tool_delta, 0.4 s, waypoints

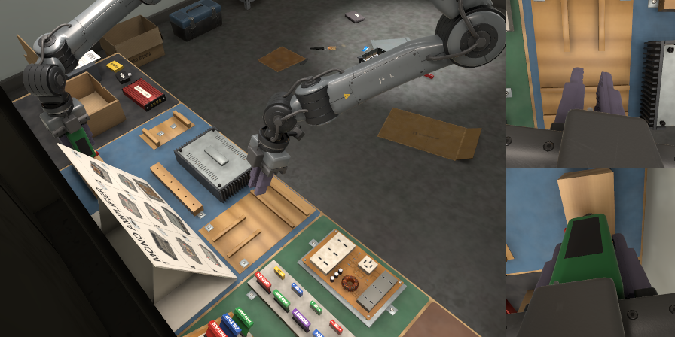R -507 713 741, -1 100 -1, -72 -1 -69, 46. L -37 736 595, -30 94 -17, -50 0 86, 17. Base. Camera 868, -5 75 66, 100 7 0

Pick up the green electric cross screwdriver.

R500499489501500500491 L500500500500500500500
